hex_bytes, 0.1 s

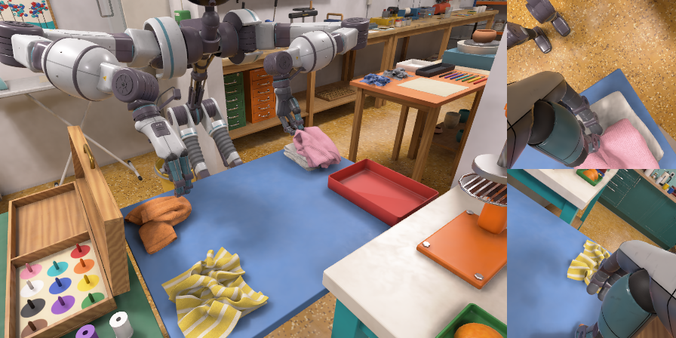R -213 428 665, -1 100 1, 56 1 -83, 50, tips 21 23 153, 29 93 155, 6 94 154. L 154 485 1093, 44 61 -66, 33 -79 -51, 0, tips 23 -54 151, 33 -70 154, 6 -67 153. Base. Camera 585, -2 51 86, 100 5 0

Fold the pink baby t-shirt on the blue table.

80080080080080080094A8008008008008008008008008007FF7AD8047D37F8808FFF800800800800800800800800800800800800
